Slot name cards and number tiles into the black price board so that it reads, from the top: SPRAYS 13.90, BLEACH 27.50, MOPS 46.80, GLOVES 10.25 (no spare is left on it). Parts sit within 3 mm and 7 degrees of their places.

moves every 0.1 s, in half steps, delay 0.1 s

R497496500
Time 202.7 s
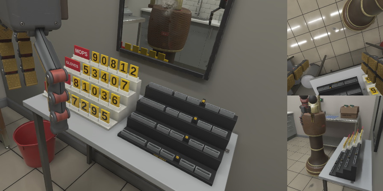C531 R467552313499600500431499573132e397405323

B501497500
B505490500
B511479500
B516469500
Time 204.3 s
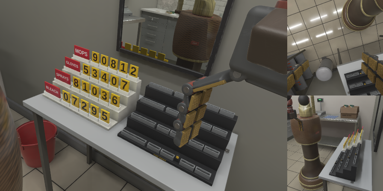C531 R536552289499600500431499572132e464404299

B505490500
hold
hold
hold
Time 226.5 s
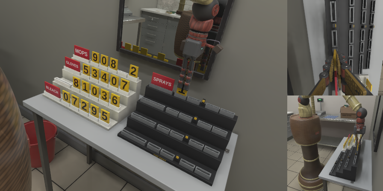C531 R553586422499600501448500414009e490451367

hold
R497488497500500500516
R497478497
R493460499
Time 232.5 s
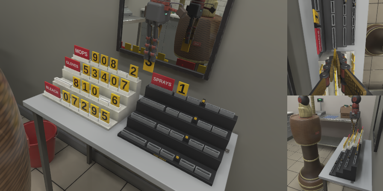C531 R520561424498600501448500414005e467423363

R605476477
R605478477
R604484478
R595502478
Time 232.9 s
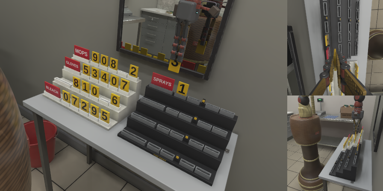C531 R543557419498600501448499414005e478428360

R583524480
R563552484
R542570489
R522572493
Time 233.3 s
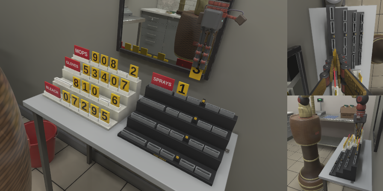C531 R562562416498600500448499415005e490440360

R508558497
R499538499
R496522499
R496508499
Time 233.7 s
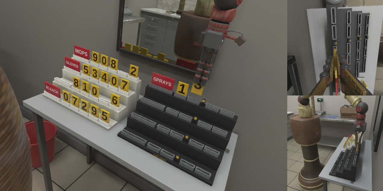C531 R565576415498600501448500415005e494449362

hold
R499498499
hold
hold
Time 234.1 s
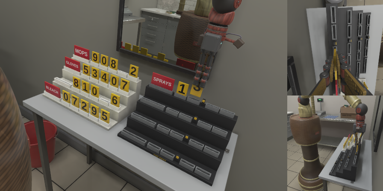C531 R565577415499600501448500415005e494449362

hold
hold
R496496499
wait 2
R499496499
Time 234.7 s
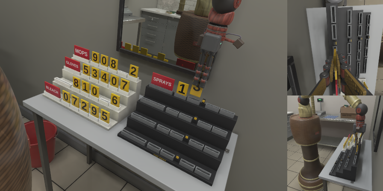C531 R565578415499600501448500415005e494449362

hold
R499500499
R500508497
R500514497501500499500
R500516497
R497516497
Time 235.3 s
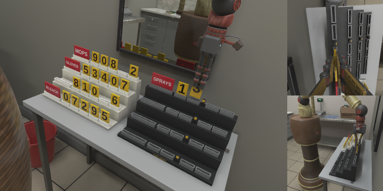C531 R565580415499600501448500414005e495451362

R497518497
R499516499
R499512499
R499506499
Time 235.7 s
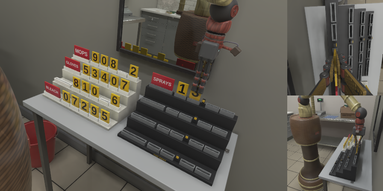C531 R565584415499600501448500415005e496453363

hold
hold
R497498497500500500510
R499498499500500500508
hold
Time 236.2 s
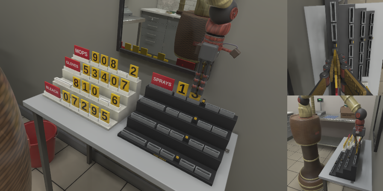C531 R565585415499600501448500414005e496454363

hold
hold
R497496497
R497488497500500500516
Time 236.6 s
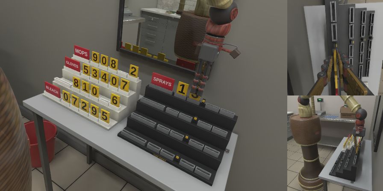C531 R565586415499600501448500414014e496455363

R497478497
R493460499
R483442498
R465434500
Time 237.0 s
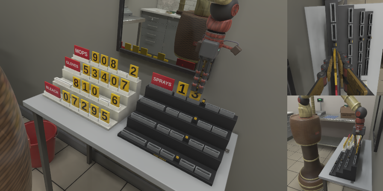C531 R565582415499600501448500414014e495451362

R441444500
R419462502
R405482503
R395500505
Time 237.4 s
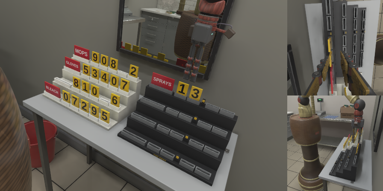C531 R553570415499600501448501415030e486438361

R394514504
R397522504
R398526502
R400530501
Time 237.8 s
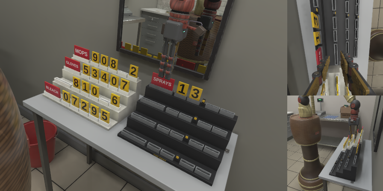C531 R530573417500600501448500415030e475431363

R401532499
R402534500
R402536500
R404540502
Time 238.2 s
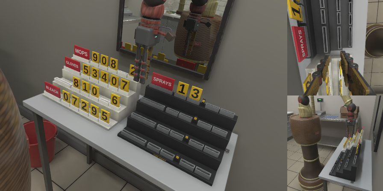C531 R511580417499600501448500415030e466429366

R404542502
R407544502501498501500
R409548502
R414552500
